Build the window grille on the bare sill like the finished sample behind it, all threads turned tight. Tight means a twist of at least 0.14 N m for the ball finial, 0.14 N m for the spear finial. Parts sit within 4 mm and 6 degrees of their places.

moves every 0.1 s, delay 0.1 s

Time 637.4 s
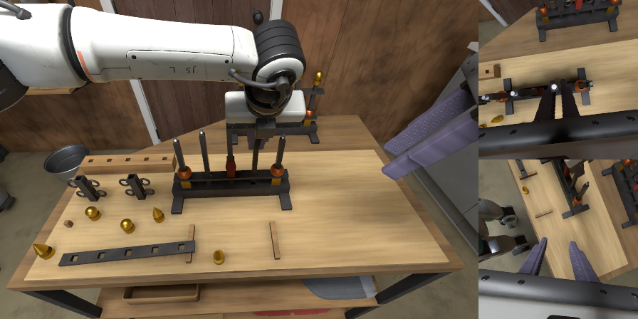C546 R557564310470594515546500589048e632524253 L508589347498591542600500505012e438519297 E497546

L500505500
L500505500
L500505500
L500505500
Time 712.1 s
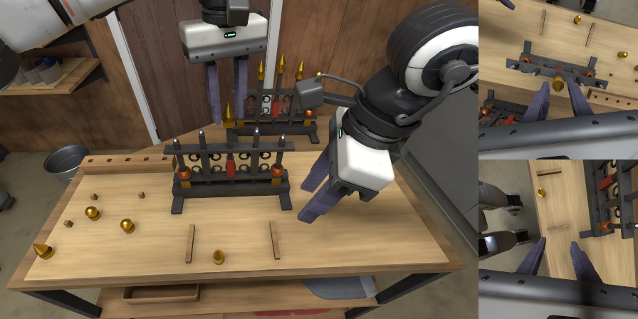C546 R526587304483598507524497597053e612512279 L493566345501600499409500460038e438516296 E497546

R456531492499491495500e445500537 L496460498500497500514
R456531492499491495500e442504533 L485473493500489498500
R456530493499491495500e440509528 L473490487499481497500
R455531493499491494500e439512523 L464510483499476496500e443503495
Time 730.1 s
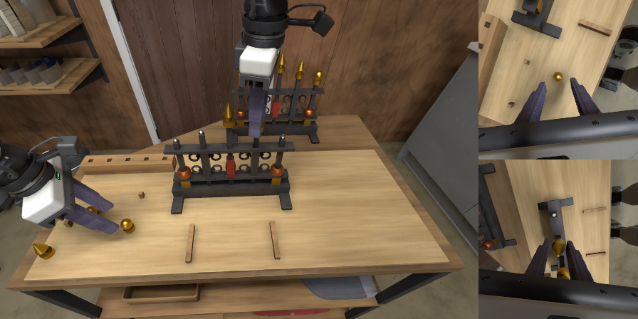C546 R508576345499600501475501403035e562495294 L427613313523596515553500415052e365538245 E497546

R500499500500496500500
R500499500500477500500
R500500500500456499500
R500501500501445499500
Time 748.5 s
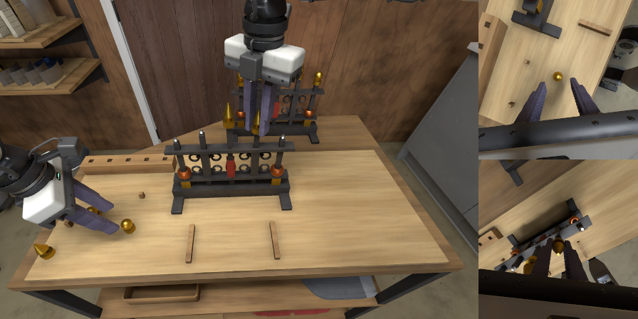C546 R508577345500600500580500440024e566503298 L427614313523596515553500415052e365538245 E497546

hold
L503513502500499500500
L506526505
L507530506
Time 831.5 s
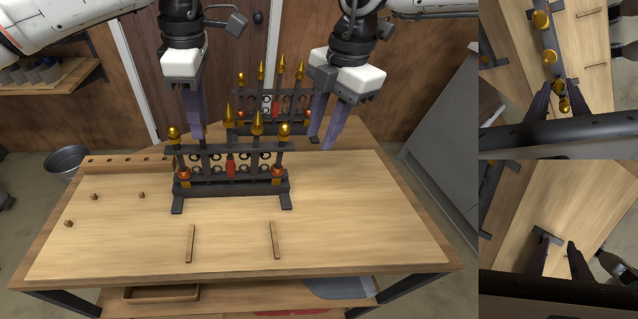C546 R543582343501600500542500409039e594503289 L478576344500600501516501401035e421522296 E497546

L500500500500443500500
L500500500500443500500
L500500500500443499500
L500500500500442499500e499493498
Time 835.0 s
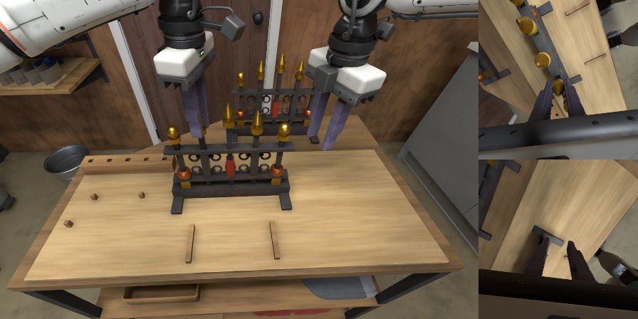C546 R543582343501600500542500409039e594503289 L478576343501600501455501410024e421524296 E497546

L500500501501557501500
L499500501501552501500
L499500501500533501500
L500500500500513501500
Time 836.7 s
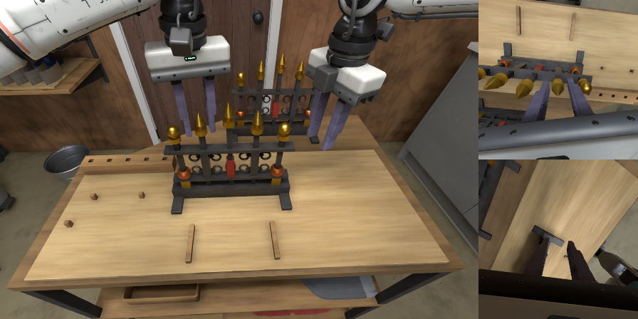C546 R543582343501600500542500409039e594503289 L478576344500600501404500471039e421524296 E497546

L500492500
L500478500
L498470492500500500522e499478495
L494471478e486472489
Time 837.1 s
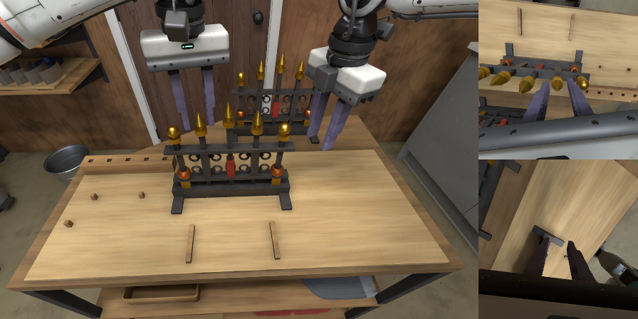C546 R543582343501600500542500409039e594503289 L477568342500600501404500472039e422519295 E497546

L489477466e474472484
L486484458e468481483
L485489454e467490483
L485490453e469494483
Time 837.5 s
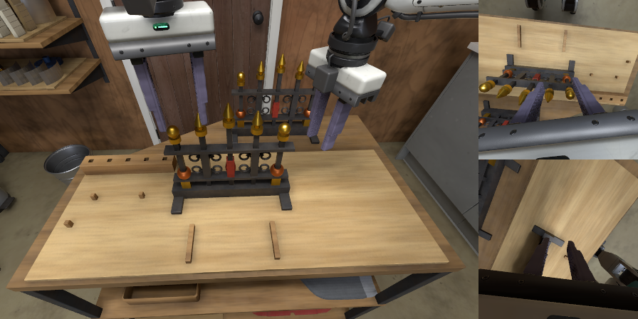C546 R543582343501600500542500409039e594503289 L472560325500600502404500471061e409511288 E497546

L486491458e475495485
L489493466
L493495478
L497498491
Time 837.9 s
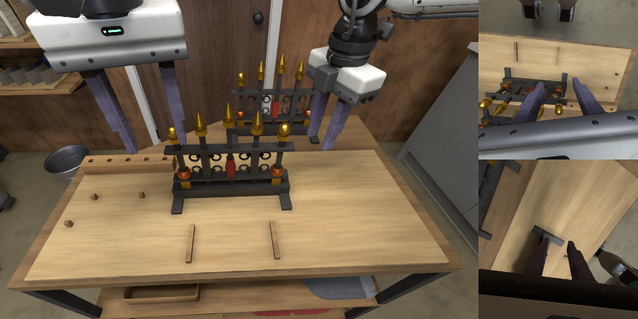C546 R543582343501600500542500409039e594503289 L468557312500600502404500472061e401509283 E497546

hold
hold
hold
hold
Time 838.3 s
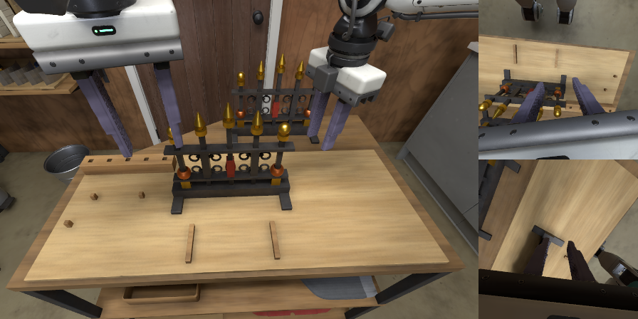C546 R543582343501600500542500409039e594503289 L467557310500600501404500471061e400509282 E497546

hold
hold
hold
hold
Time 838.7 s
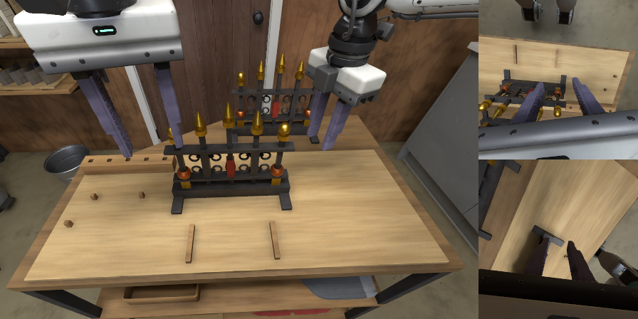C546 R543582343501600500542500409039e594503289 L467557310500600501404500471061e400509282 E497546

hold
hold
hold
hold
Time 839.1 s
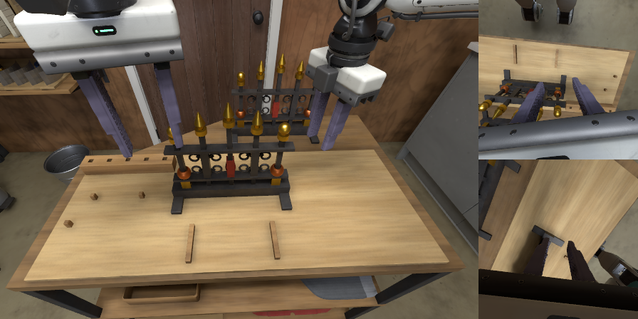C546 R543582343501600500542500409039e594503289 L467557311500600501404500471061e400509282 E497546

done
